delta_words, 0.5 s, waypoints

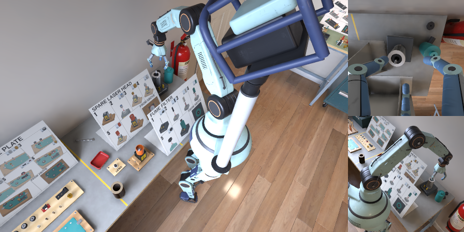R -40 895 1074, 0 100 0, 93 0 37, 84, tips 0 -50 147, 43 25 146, -43 25 146. Base. Camera 1121, 5 80 59, 100 -6 0

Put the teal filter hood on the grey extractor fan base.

R right 57 down 52 away 71 ccw 5 open 1t500500500i500500500m500500500 B500500500
